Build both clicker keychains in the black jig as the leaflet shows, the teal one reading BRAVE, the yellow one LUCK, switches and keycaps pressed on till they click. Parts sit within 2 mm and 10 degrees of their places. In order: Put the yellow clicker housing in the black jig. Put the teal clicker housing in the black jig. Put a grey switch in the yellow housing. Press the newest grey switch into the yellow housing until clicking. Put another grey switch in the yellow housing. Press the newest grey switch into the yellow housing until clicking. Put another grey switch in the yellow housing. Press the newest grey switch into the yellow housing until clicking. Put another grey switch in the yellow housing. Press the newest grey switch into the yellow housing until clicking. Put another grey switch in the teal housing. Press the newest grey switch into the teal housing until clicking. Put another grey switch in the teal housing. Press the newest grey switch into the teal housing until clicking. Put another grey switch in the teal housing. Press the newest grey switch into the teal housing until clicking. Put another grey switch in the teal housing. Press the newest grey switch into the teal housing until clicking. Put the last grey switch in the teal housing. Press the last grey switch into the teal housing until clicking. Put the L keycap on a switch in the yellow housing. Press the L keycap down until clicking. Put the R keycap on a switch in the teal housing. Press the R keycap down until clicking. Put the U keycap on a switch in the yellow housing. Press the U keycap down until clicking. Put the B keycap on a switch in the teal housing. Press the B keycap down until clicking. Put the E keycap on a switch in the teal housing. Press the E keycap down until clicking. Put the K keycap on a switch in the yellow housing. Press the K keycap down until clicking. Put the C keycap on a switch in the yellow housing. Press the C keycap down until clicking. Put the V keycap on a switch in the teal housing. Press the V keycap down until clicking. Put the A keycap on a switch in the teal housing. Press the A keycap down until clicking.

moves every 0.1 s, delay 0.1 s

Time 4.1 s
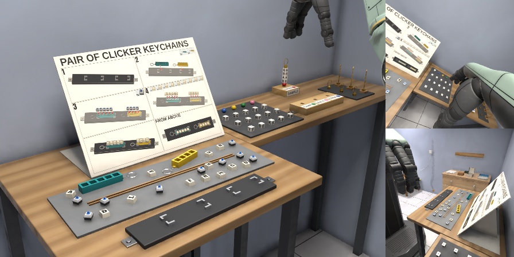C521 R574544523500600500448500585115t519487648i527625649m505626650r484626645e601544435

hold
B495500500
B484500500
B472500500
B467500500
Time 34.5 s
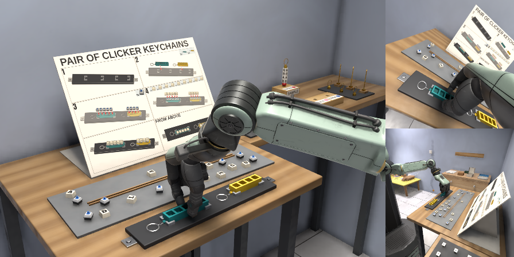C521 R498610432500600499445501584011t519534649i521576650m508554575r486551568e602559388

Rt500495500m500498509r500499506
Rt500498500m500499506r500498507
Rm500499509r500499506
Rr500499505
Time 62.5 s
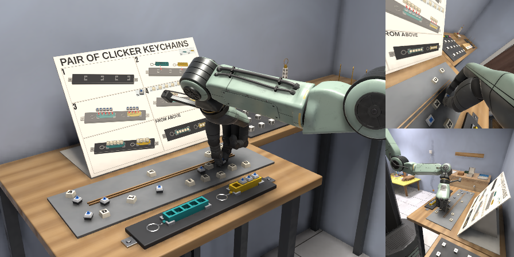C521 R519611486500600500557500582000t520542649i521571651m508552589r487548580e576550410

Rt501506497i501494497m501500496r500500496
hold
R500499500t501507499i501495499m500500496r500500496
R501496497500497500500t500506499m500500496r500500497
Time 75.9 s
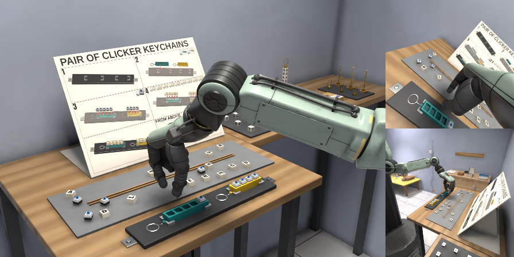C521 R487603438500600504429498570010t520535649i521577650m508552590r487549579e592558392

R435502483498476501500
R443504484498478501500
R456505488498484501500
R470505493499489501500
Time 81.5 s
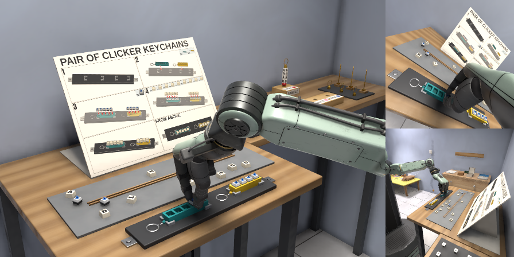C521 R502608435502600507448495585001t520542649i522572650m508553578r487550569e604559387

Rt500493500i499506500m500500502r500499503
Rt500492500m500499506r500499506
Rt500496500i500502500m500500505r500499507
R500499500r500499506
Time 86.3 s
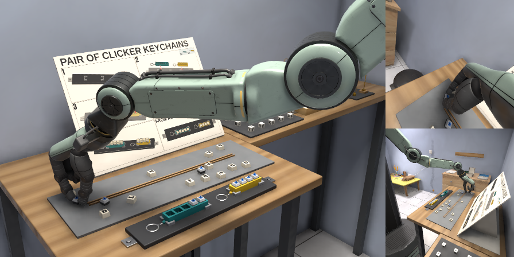C521 R441611442500600500413500550002t519540649i521570651m508552590r487548580e549536405

Rt500502499i501496499m500500499
Rt501506498i501493497m500500496r500500497
R501500500r500500496
R500498500t501508498i501493498m500500496
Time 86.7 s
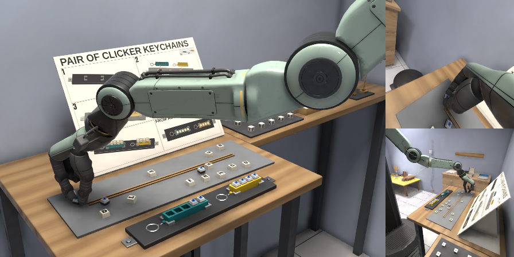C521 R441611442500600500413500550000t519541649i522568650m508552587r487548578e549536405

R502496500m500500496r500500497
R504494499500501500500m500500496r500500497
R513493498500503500500i501493498m500500496r500500497
R523491496500505500500m500500496r500501497
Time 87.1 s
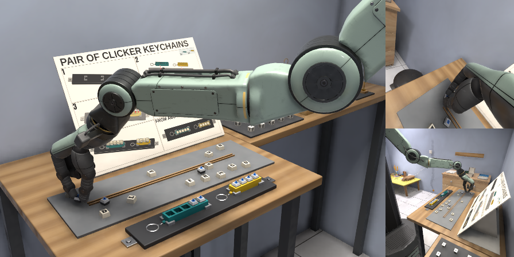C521 R443609442500600500414500551000t520541649i522568650m508552582r487548574e551537405

R532491494500507500500
R538491492500509501500m500501497r500501498
R543492491501510500500
R549494490501511500500r500501498
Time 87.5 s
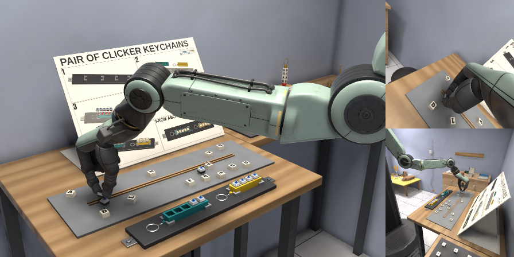C521 R460605439499600501422498562000t520541649i522568650m508553578r487550571e570550398

R556496489500513500500
R563499488500515500500
R561501488501514499500
R554503490501512499500
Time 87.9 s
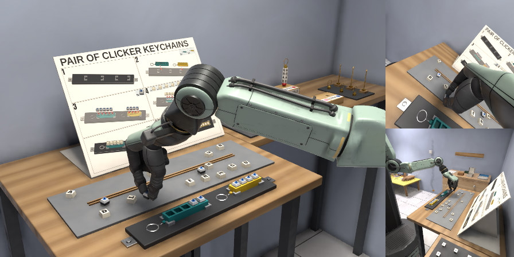C521 R486604434497600503436496577000t520541649i522568650m508553578r487550569e592558390

R540504493500509499500
R525505495500506499500
R512503497
R503501499500501499500
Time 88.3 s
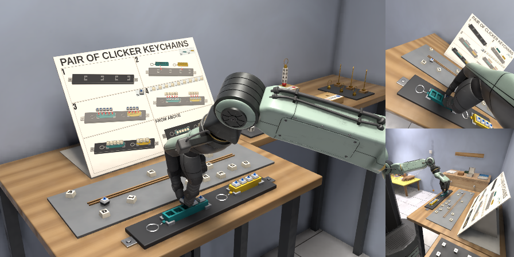C521 R498605432498600503444496583000t520541649i522568650m508553578r487550569e602559387

hold
hold
R499503500501501498500
R499505500501502497500
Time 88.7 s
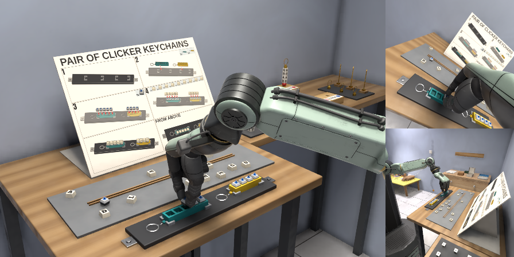C521 R498605432499600503445496583000t520541649i522568650m508553578r487550569e603559387

R499505500501502498500
R500504501
R500503500
R500502500t501506499i500495499
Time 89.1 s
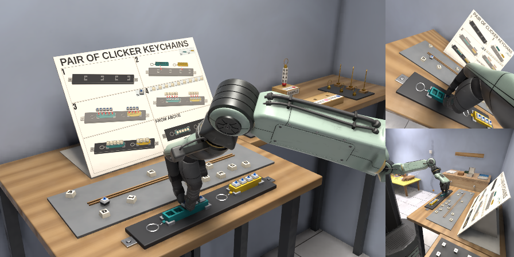C521 R498608432501600505446497584000t520541649i522568650m508553578r487550569e601559387

Rt500502500i500498500
Rt500499500i501500500
Ri500501500
Rt500499499
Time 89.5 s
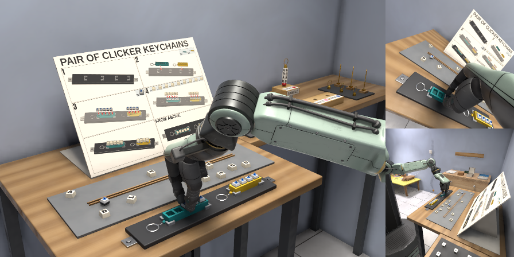C521 R498608432501600505446497584001t519540649i522568651m508553578r487550569e601559387

Rt500499500i499501500
Rt500497500i499504499
Rt500493500i499509499m500500502r500499503
Ri499510499m500501505r500499506
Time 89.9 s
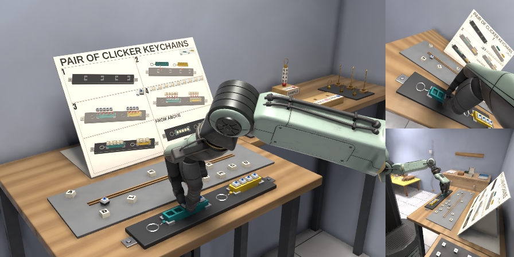C521 R498608432501600505446497584005t519538649i521571650m508553578r487550569e601559387

Rt500497500i499505500m500500506r500499507
R500499500t500501500m500501505r500499506
R500494501t500502500i500498500m500500503r500499504
R499488502m499500503r500500503
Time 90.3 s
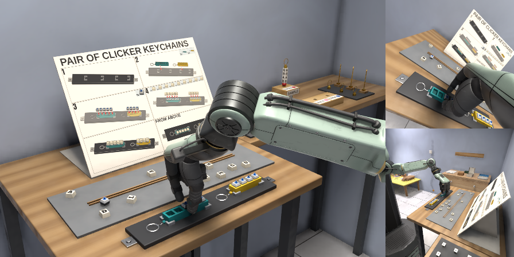C521 R498608432501600505446497584013t519534649i520578650m508554584r487549577e601559387

R497488506i500499500r500500502
R495491510m500500502
R495496510m500500502
R495500508
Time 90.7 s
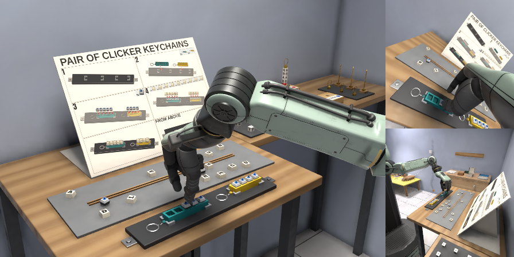C521 R496603436501600505446497584011t519535649i521577650m508553587r487548580e598559388

R497503505m500499502
R499505502
R500509500
R501512499m500500501
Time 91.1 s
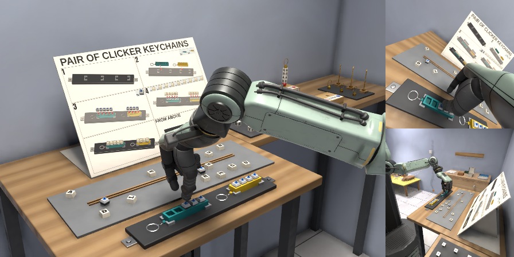C521 R495604437501600505446497584011t519535648i521577650m508553589r487548580e597559389

R502512500500500500500t501501500
hold
Rt502500501
R501511500
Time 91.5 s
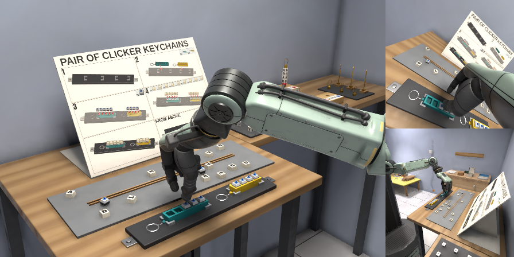C521 R495605437500600504446497584010t518536648i521577650m508553590r487548580e597559389

R501510500
R501503500t503500501
R501496502501499500500
R502495508501493500500
R505497515500486500500t500499500
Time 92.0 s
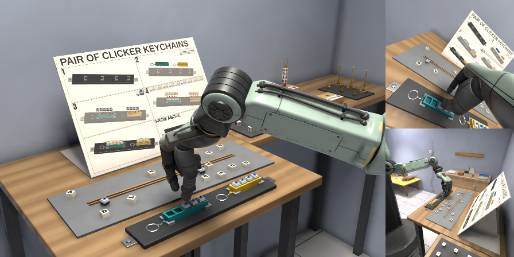C521 R495604437501600504446497584010t520536649i521577650m508553590r487548580e597559389

R507499520499481500500t499500500
R507499524499479501500
R507500525499479501500
R507500525500478500500
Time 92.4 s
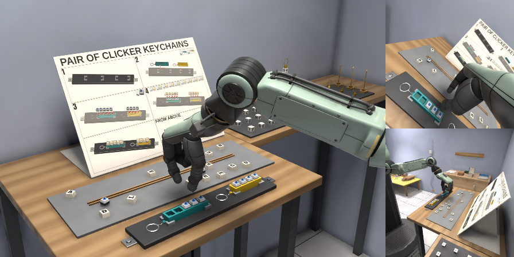C521 R498603447500600503423498564010t520536649i521577650m508553590r487548580e600559391

R507500525500478500500
R507500525499478500500
R507500525499477500500
R506501526499477500500
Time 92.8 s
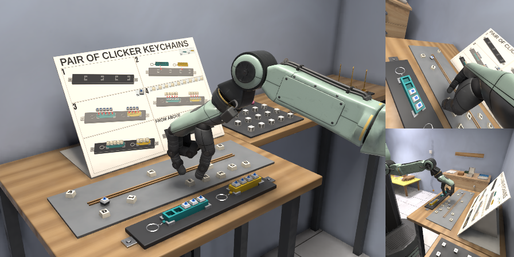C521 R501603456499600502408499538010t520536649i521577650m508553590r487548580e598558396

R507503527499476499500
R508505529500474499500
R508505528500475500500
R506505524499479500500
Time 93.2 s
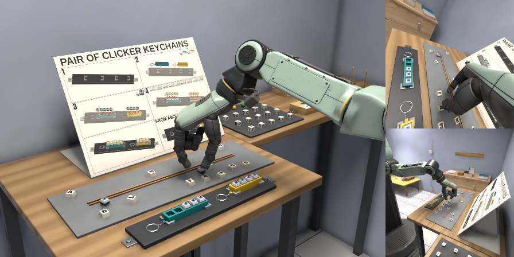C521 R504605468500600501400500501010t520536649i521577650m508553590r487548580e591555409

R505504517499484499500
R503502509500492499500
hold
R500500499
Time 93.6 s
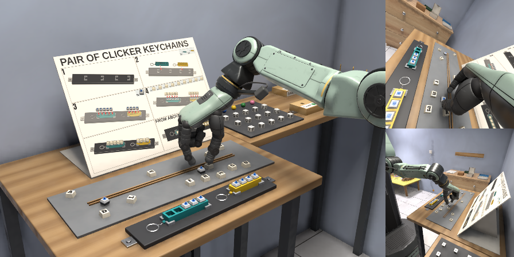C521 R506606476500600500403500477010t520536649i521577650m508553590r487548580e586550420

hold
hold
R500505500
R500510500
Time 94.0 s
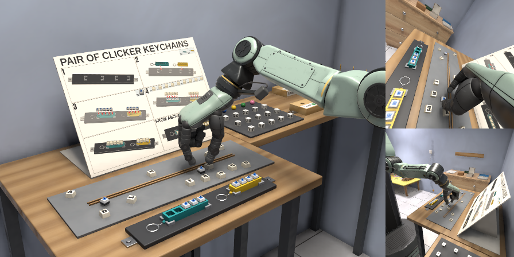C521 R506606476500600500403500477010t520536649i521577650m508553590r487548580e586550420

R500511500
R500509500
R500506500
R500504500t499503499i500499500
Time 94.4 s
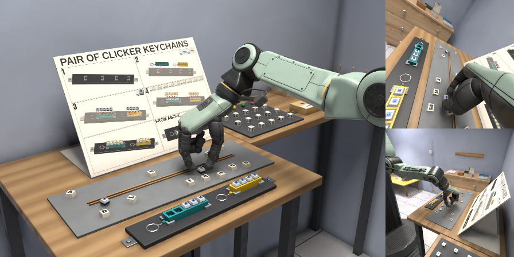C521 R506611476500600500403500477010t520536649i521577650m508553590r487548580e586550420

Rt499506499i500496500
Rt500506500i501495500
Ri500495500
Rt500504500i500495500
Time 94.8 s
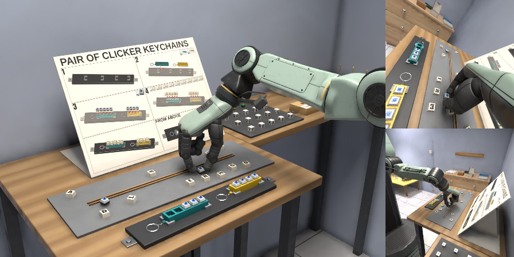C521 R506612476500600500403500477003t519541648i521574650m508553590r487548580e586550420

Rt500501499i500499499
Rt501505498i501496498m500500498r500500498
Rt501506498i501495498m500499496r500500496
hold
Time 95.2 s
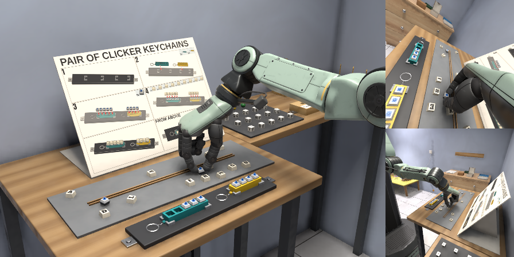C521 R506612476500600500403500477001t519542648i521572650m508553589r487548579e586550420

R500498500m500500496r500500496
R500497498m500500496r500500497
R498495492500505500500m500500496r500500497
R496492484500512500500m500500496r500501497
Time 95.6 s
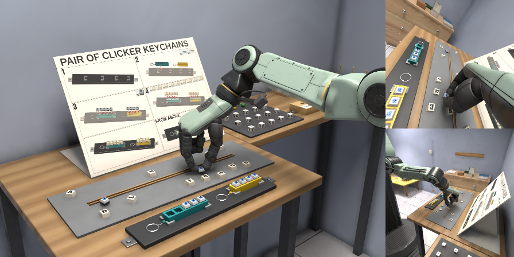C521 R506611475500600500402500478000t520543648i522571650m508552583r487548574e587551418

R494488475500519501500
R492486467500524501500m500500497r500501497
R492487466500525501500
R492489468501523501500m500501498r500501498
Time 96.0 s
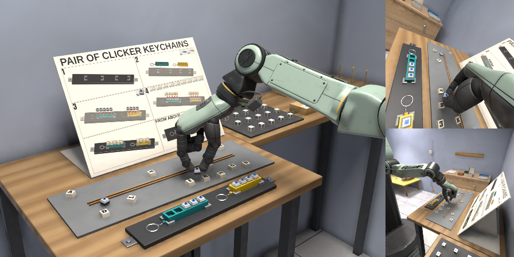C521 R503606465499600500400500504000t520543648i522571650m508552580r487550571e592556406

R492491469501522500500
R493492470500522500500
R493494470500522501500
R492497470500522501500
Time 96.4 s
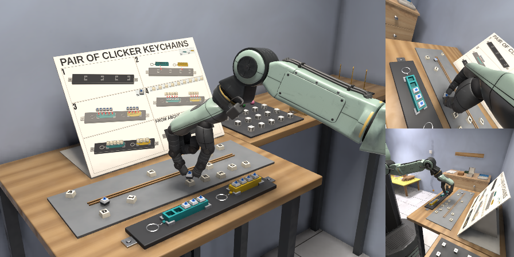C521 R500602452499600501408499539000t520543648i522571650m508553578r487551569e599559394

R492499471500522501500
R493501471500522501500
R493505471500521500500
R493509471500521500500
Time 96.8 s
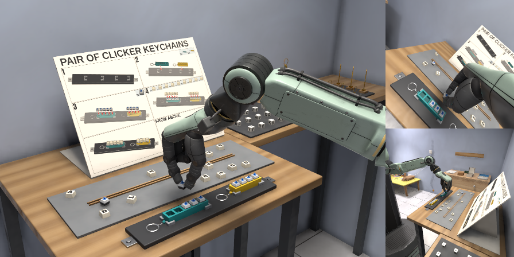C521 R497601439498600502426497567000t520543648i522571650m508553578r487551569e602559389

R494510478500516500500
R496508488500509500500
R499505496
R500503499
